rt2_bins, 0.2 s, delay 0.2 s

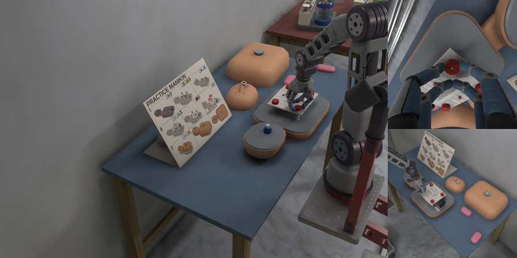R 618 -248 119, 14 -15 -98, 73 69 0, 23, tips 18 -20 146, 18 19 147, -18 5 142, -18 -6 142. Base. Camera 129 1196 1108, 47 -65 -60, -83 -55 -5

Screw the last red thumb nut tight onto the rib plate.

0 124 127 128 128 127 57 239 128 128 128 128 128 128 128 128 128 128 128 128 128 128 128
